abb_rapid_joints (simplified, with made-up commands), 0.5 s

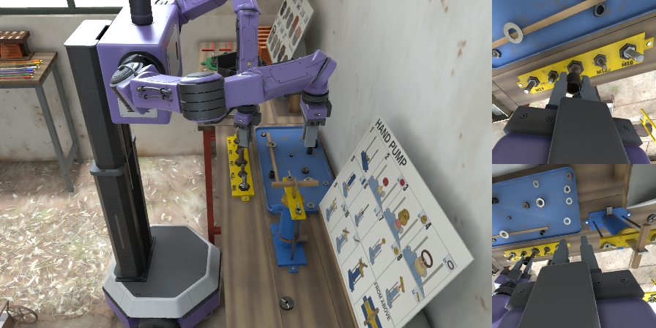R joints 118 49 63 97 -42 -100 68, 525 -243 272, 0 0 -100, 9 -100 0, 24. L joints 123 -4 46 111 -53 -47 77, 356 -20 108, 1 0 -100, -42 -91 -1, 26. Torso joints 809. Base. Camera 339 -1198 931, 1 79 -62, 100 0 2
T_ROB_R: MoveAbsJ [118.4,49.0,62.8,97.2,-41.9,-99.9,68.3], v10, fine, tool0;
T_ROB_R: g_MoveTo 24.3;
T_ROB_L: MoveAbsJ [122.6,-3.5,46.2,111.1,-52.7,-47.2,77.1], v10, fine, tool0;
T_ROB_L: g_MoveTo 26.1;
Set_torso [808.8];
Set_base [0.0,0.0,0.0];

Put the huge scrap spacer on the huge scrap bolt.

T_ROB_R: MoveAbsJ [118.4,49.1,62.8,97.3,-42.0,-99.8,68.3], v10, fine, tool0;
T_ROB_L: MoveAbsJ [123.2,-4.5,46.6,112.7,-53.4,-46.3,79.2], v30, fine, tool0;
T_ROB_L: g_MoveTo 0.4;
Set_base [0.1,0.0,0.0];
